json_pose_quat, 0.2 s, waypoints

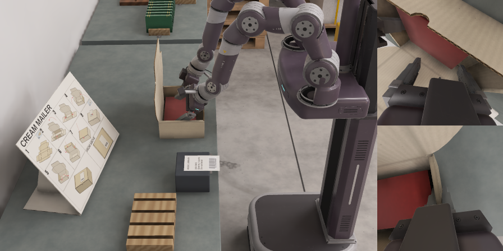R 525 -151 32, 47 0 -88, 0 -100 0, 13. L 524 16 78, 62 -36 -69, -1 89 -46, 94. Base. Camera 439 1548 1103, 3 -81 -58, -100 -1 -3
{"right": {"position": [0.525, -0.151, 0.032], "rotation": [0.002, -0.970, 0.002, -0.243], "gripper": 0.013}, "left": {"position": [0.524, 0.016, 0.078], "rotation": [0.321, -0.083, 0.917, -0.224], "gripper": 0.094}, "base": [0.000, 0.000, 0.000]}

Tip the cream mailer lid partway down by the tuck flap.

{"right": {"position": [0.525, -0.151, 0.031], "rotation": [0.000, -0.971, 0.002, -0.241], "gripper": 0.000}, "left": {"position": [0.524, 0.016, 0.077]}}
